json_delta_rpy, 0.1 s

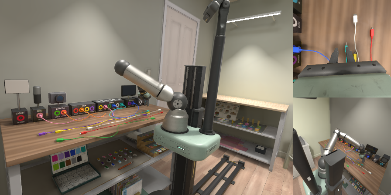R -178 -462 64, -42 -5 -91, -12 99 0, 24. Base. Camera 783 491 364, -70 -70 -17, -71 70 6

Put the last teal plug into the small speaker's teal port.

{"arm": {"position": {"x": -0.6, "y": 5.0, "z": -5.9}, "rotation": {"roll": 0.0, "pitch": -0.1, "yaw": -1.3}}}
